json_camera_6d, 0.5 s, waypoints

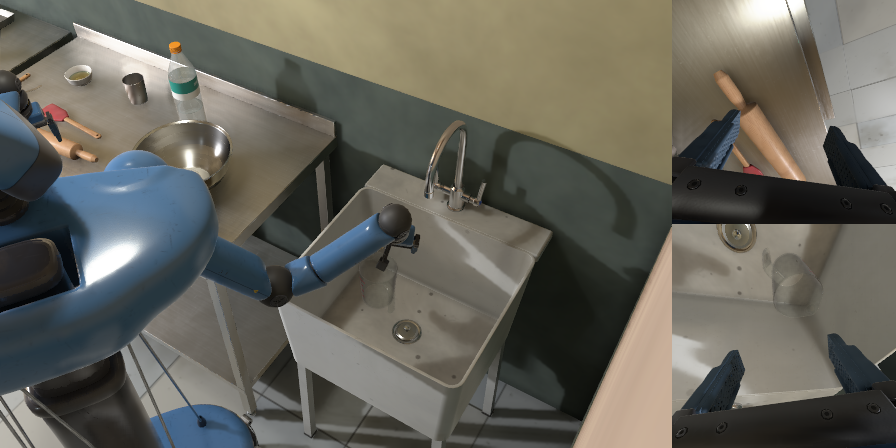R 148 52 1779, 6 27 96, -98 -15 11, 94. L -812 -224 1893, 3 53 85, -91 37 -20, 94. Camera 1658, -4 -68 -73
{"right": {"position": [0.148, 0.052, 1.779], "rotation": [-0.174, 0.951, -0.257, -0.983, -0.151, 0.106], "gripper": 0.094}, "left": {"position": [-0.812, -0.224, 1.893], "rotation": [0.417, 0.767, -0.487, -0.909, 0.367, -0.200], "gripper": 0.094}}

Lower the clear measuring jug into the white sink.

{"done": true}
